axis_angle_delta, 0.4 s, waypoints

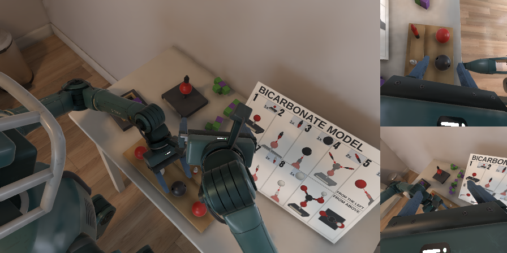R 412 -146 355, 61 56 -56, 67 -74 -2, 110. L 359 -104 71, -11 -61 -79, -98 18 0, 68. Base. Camera 133 -298 839, 43 32 -85, 69 -72 7

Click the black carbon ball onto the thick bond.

left position: -0.4 -1.4 -4.3
base: 0.0 0.0 0.0
